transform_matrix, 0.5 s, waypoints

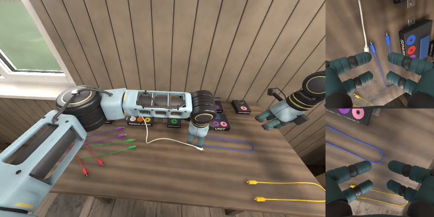R 483 -378 146, 17 7 -98, 34 -94 0, 22, tips 19 -19 109, 19 20 109, -19 19 109, -19 -19 109. L 458 -118 101, 30 -17 -94, 89 -31 34, 22, tips 19 19 109, 19 -19 109, -19 -19 109, -19 19 109. Base. Camera 136 5 528, 73 6 -68, 8 -100 0
right matrix: 0.924 0.345 0.166 0.483 0.339 -0.939 0.066 -0.378 0.178 -0.005 -0.984 0.146; gripper: 0.022; thumb: 0.019 -0.019 0.109; index: 0.019 0.020 0.109; middle: -0.019 0.019 0.109; ring: -0.019 -0.019 0.109
left matrix: 0.348 0.888 0.302 0.458 0.936 -0.308 -0.170 -0.118 -0.058 0.342 -0.938 0.101; gripper: 0.022; thumb: 0.019 0.019 0.109; index: 0.019 -0.019 0.109; middle: -0.019 -0.019 0.109; ring: -0.019 0.019 0.109
base: 0.000 0.000 0.000

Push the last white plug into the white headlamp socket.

right matrix: 0.924 0.345 0.165 0.484 0.339 -0.939 0.066 -0.379 0.178 -0.005 -0.984 0.146; gripper: 0.023; thumb: 0.019 -0.020 0.109; index: 0.019 0.019 0.109
left matrix: 0.343 0.939 0.013 0.452 0.939 -0.344 0.030 -0.115 0.033 0.002 -0.999 0.030; index: 0.019 -0.020 0.109
